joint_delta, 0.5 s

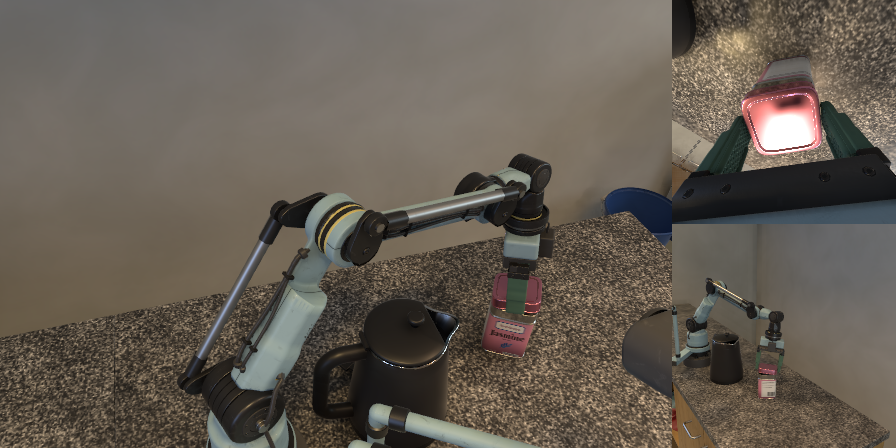R joints 24 37 106 -10 92 54, 426 -236 131, -10 -15 -98, 97 18 -13, 81. Camera -309 -300 862, 66 36 -66, 49 -87 0

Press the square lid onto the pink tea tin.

R542497521600484459490
